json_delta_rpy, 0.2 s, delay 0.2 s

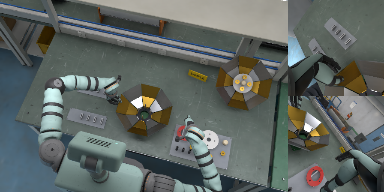R 393 -295 202, 0 0 -100, 97 25 0, 81, tips 13 -10 103, 17 85 106, 3 88 105. L 470 110 126, -1 -59 -81, 15 -80 59, 16, tips 13 -25 105, 20 -54 105, 6 -54 106. Base. Camera -142 -235 1718, 39 12 -91, 27 -96 -1

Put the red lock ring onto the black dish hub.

{"left": {"position": {"x": -0.1, "y": 1.9, "z": 1.6}, "grip": 0.21}}
